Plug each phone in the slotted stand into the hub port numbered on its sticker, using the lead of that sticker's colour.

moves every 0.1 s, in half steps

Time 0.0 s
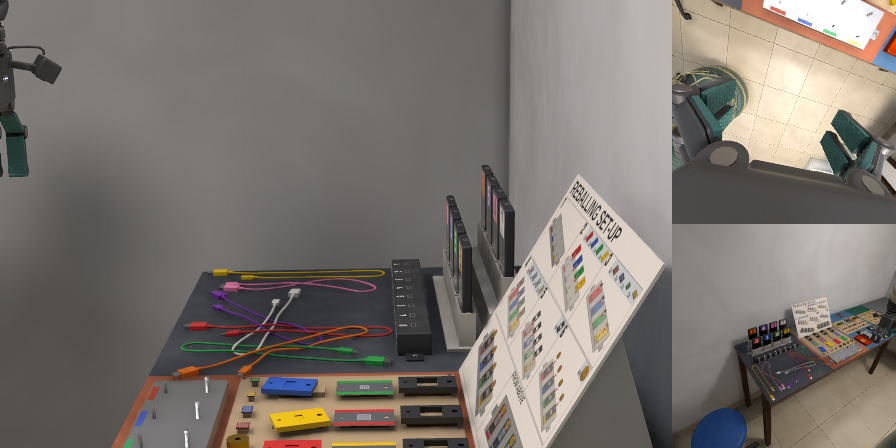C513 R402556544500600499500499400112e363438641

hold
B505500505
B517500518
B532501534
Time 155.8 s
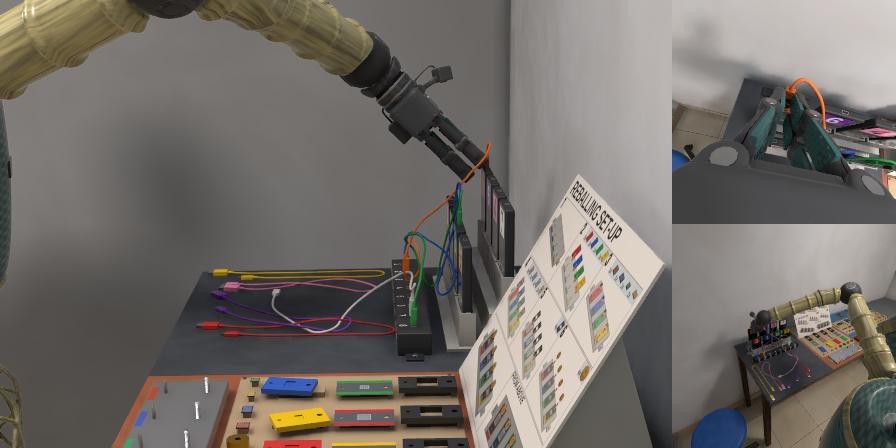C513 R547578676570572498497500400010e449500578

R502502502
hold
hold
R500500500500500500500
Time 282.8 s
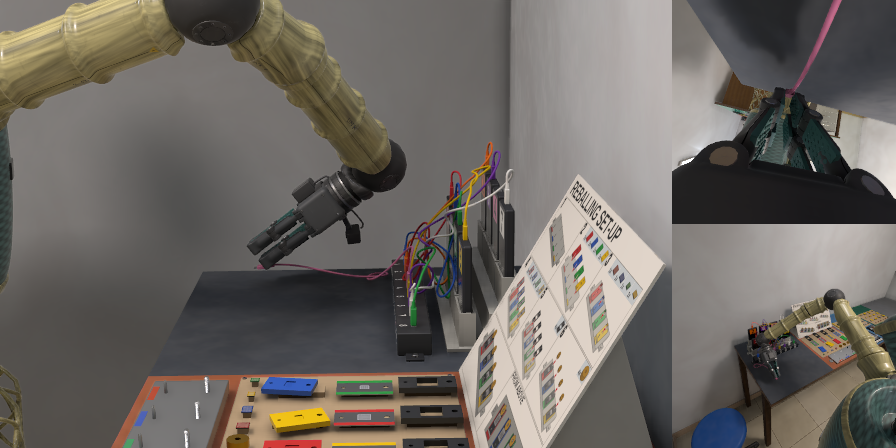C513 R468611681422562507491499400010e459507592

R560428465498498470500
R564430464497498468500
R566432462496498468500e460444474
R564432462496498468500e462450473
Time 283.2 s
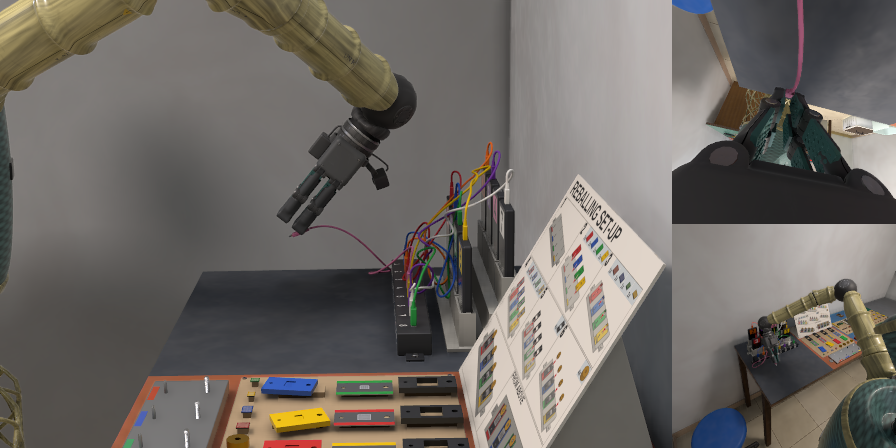C513 R481595673439579505492500400010e450493586

R564434462497498468500e462454475
R566434462497498468500e461454477
R566432462497498466500e461458477
R564430462497498466500e461460479
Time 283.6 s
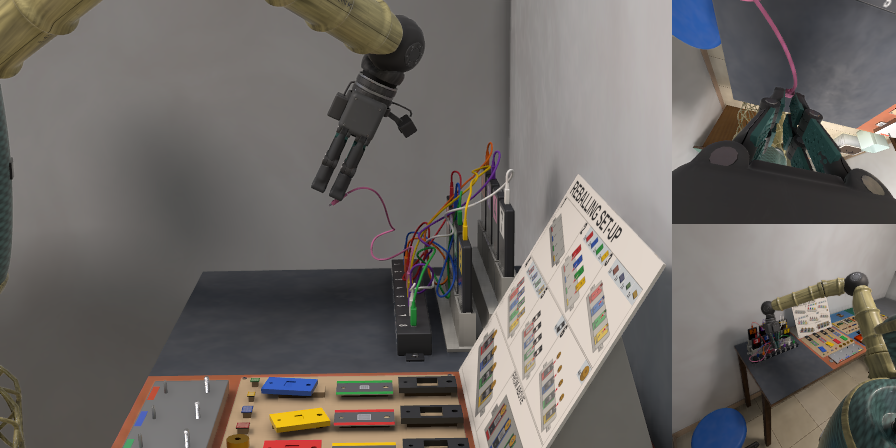C513 R496580664460591503493500400010e441484581

R564432462497498466500e461464479
R564438462497498466500e463468481
R564440462497498464500e465472479
R565444460497498464500
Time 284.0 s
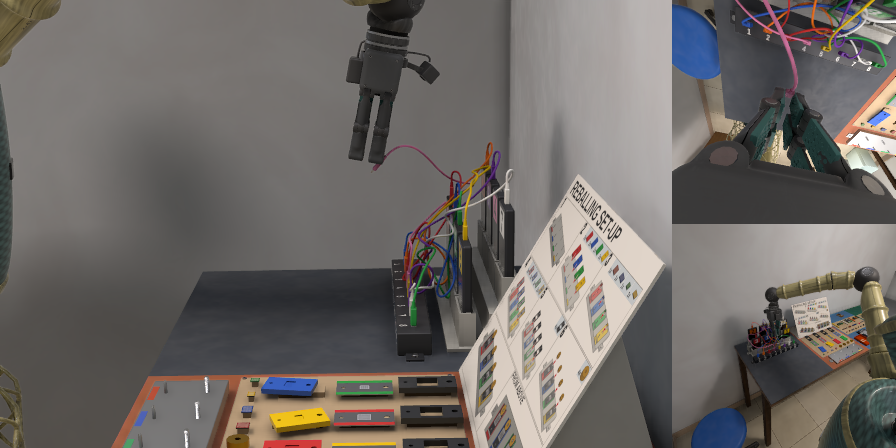C513 R510566656484599501494500400010e433477576

R567450458497498464500
R567462458498498462500
R567472458498498462500e474494473
R568488455498498462500e480504471
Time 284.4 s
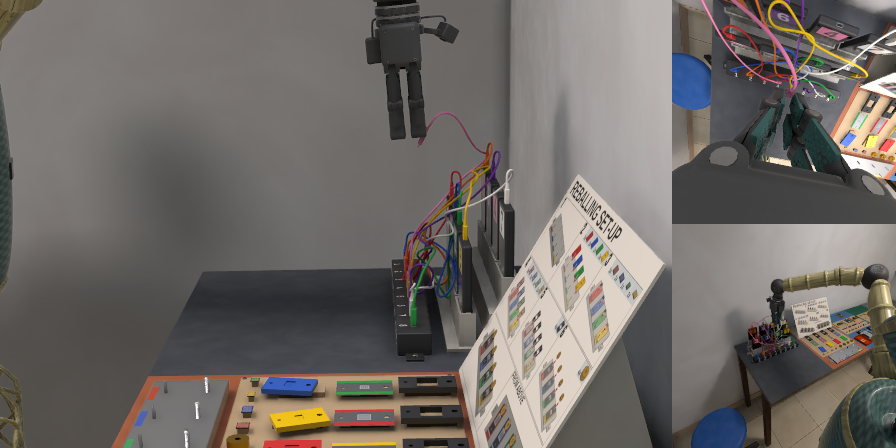C513 R524557646511599499496500400010e427474571

R570504453498498462500e484508473
R568522455498498462500e491512475
R568536462499498464500e498516480
R559550471500498469500e508518488
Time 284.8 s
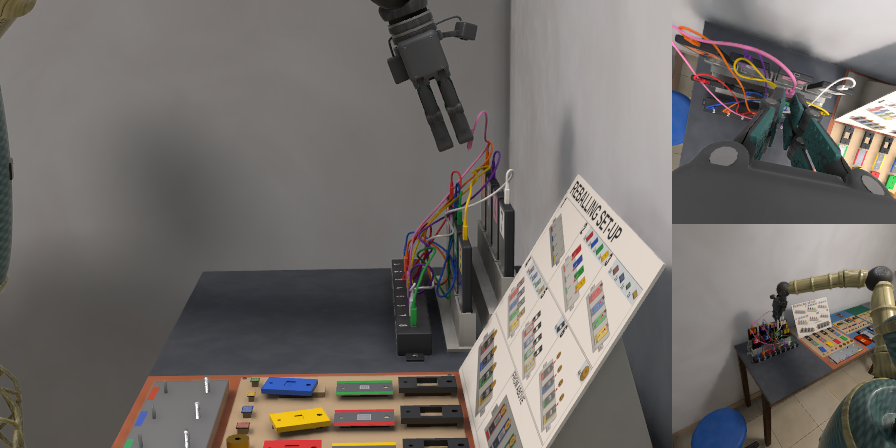C513 R539561636537593498497500400010e425476566

R549556482499500474500e511516496
R531546492498500482500
R514534497500500490500
R504518501
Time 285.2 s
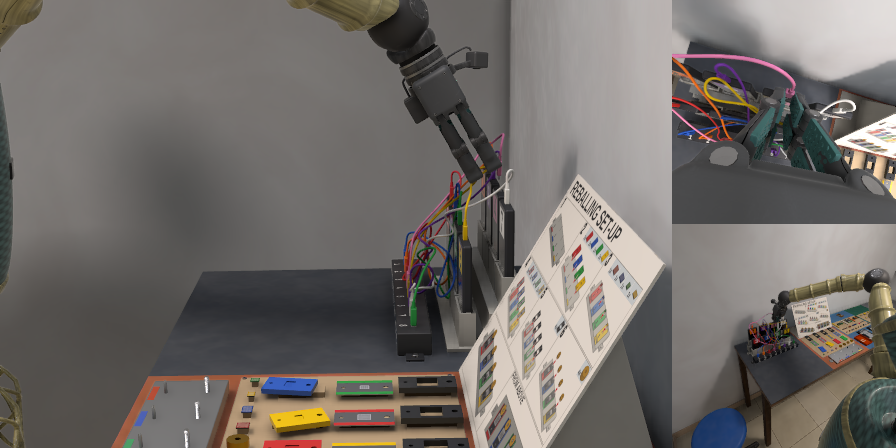C513 R547571633550587498497499400010e427479566

R500508502
hold
hold
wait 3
R500504502
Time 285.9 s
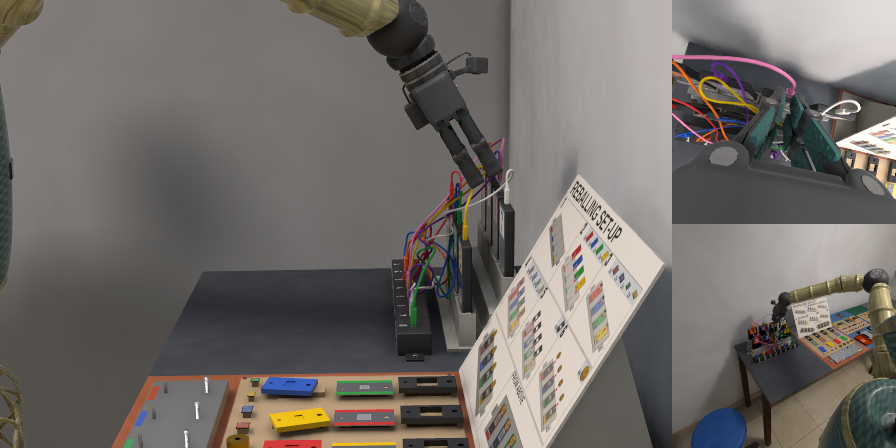C513 R547572633550587498497500400010e428479566

R500508502
R498510502
R498510502
R498510502
